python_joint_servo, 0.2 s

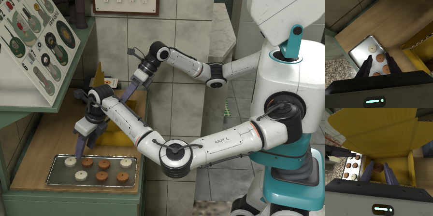R joints 54 7 -37 86 42 -82 40, 623 24 119, 47 48 -74, 20 -88 -44, 39. L joints 73 34 -59 70 64 -85 15, 657 247 79, 33 -9 -94, -25 -97 0, 51. Torso joints 357. Base. Camera 133 1212 964, 22 -81 -55, -96 -28 3
right.servo_j([0.948, 0.129, -0.638, 1.499, 0.728, -1.437, 0.701])
right.gripper.move(0.039)
left.servo_j([1.279, 0.587, -1.032, 1.218, 1.118, -1.487, 0.254])
left.gripper.move(0.051)
torso.move(0.357)
base.move(0.000, 0.000, 0.000)

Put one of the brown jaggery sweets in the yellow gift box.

right.servo_j([0.986, 0.127, -0.739, 1.505, 0.630, -1.453, 0.653])
right.gripper.move(0.033)
left.servo_j([1.277, 0.589, -1.032, 1.225, 1.115, -1.483, 0.259])
